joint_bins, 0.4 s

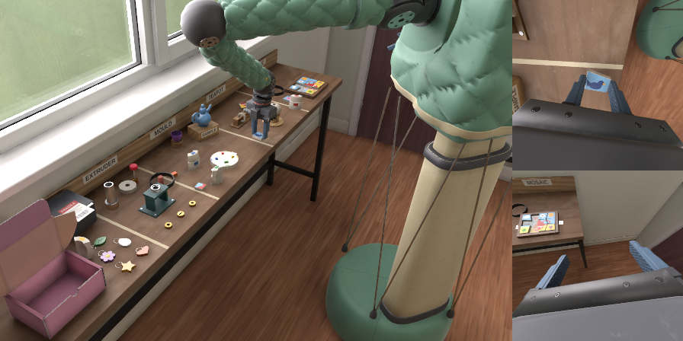R joints -3 31 -2 130 -143 66 -18, 658 -283 234, 74 34 -59, 56 -79 25, 110. L joints 39 90 -87 129 -127 55 -9, 368 499 51, 0 1 -100, -87 -49 0, 41. Torso joints 828. Base. Camera -1008 1115 927, 75 -33 -57, -38 -93 4

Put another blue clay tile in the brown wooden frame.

128 128 128 128 128 128 128 255 156 108 133 135 143 166 198 84 128 128 128 128
